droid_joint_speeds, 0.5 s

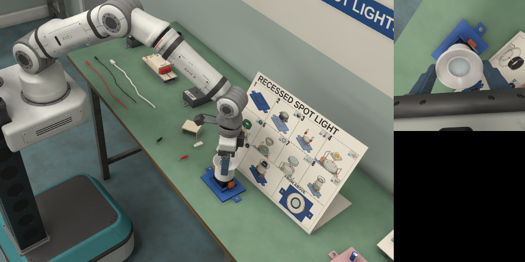R joints 65 52 70 0 58 161, 345 -608 104, 0 0 -100, 72 70 -1, 77. Torso joints 506. Camera -342 -1278 1086, 48 56 -67, 78 -62 4

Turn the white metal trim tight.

[0.00, 0.00, 0.00, 0.01, 0.01, 0.16, 0.34, 0.000]
